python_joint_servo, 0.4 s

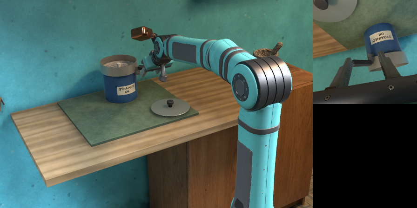R joints -15 -5 107 4 32 -6, 734 192 178, 69 23 -69, -31 95 0, 54. Base. Camera -861 366 827, 89 -11 -44, -14 -99 -4
arm.servo_j([-0.266, -0.093, 1.872, 0.076, 0.551, -0.099])
arm.gripper.move(0.054)
base.move(0.000, 0.000, 0.000)

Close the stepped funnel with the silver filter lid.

arm.servo_j([-0.168, -0.165, 2.067, 0.209, 0.448, -0.274])
